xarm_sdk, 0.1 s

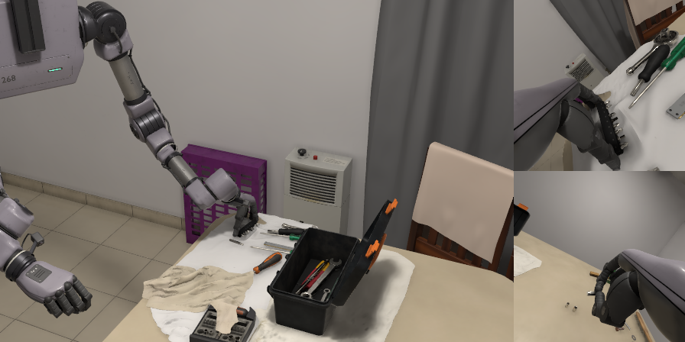R 728 -153 286, 33 32 -89, 83 36 44, 0, tips 15 38 108, 21 49 110, 5 44 68, -12 41 60, -27 38 55. L 303 514 19, 0 0 -100, 42 -91 0, 91, tips 13 8 124, 25 -98 127, 5 -98 125, -15 -95 122, -38 -94 107. Base. Camera 1764 -435 1168, -73 49 -48, 56 83 0
right.set_servo_cartesian([727.5, -153.5, 285.6, 153.8, -8.1, 117.2])
right.set_gripper_position(0)
right.move_thumb(15.0, 38.0, 108.1)
right.move_index(21.0, 49.1, 109.7)
right.move_middle(5.0, 43.8, 68.0)
right.move_ring(-11.5, 41.0, 59.9)
right.move_little(-27.3, 38.4, 54.5)
left.set_servo_cartesian([302.9, 513.6, 19.3, -180.0, -0.1, 24.7])
left.set_gripper_position(808)
left.move_thumb(13.4, 8.2, 124.1)
left.move_index(25.2, -98.4, 126.5)
left.move_middle(5.0, -97.6, 125.4)
left.move_ring(-15.1, -95.4, 121.9)
left.move_little(-37.9, -93.8, 106.7)
base.move(0.0, 0.0, 0.0)

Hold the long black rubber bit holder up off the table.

right.set_servo_cartesian([727.4, -153.4, 285.5, 153.8, -8.1, 117.2])
right.move_thumb(15.7, 42.1, 106.9)
right.move_index(21.0, 44.0, 105.9)
right.move_middle(5.0, 43.8, 68.1)
right.move_ring(-11.6, 40.9, 59.9)
right.move_little(-27.5, 38.3, 54.5)
left.set_servo_cartesian([299.7, 517.1, 18.1, -180.1, 0.1, 24.7])
left.set_gripper_position(669)
left.move_thumb(15.4, -9.3, 127.1)
left.move_index(25.2, -92.2, 127.4)
left.move_middle(5.0, -97.0, 125.5)
left.move_ring(-14.7, -95.3, 121.9)
left.move_little(-38.0, -93.9, 106.7)
base.move(0.0, 0.3, 0.0)
